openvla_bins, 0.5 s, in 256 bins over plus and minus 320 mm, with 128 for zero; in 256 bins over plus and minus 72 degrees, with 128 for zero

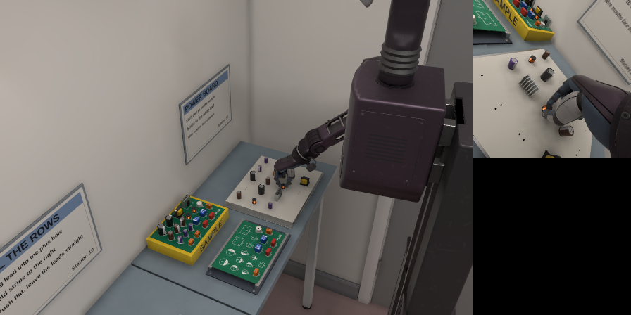R 155 89 1508, 2 81 58, -98 -11 19, 3, tips 13 28 104, 14 49 105, 5 37 56, -8 34 50, -18 34 45. Base. Camera 1792, -3 -81 -59

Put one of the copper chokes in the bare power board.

127 118 121 128 128 128 0 128 128 128 128 128 128 128 128 127 128 128 127 128 128 127 128 128 128
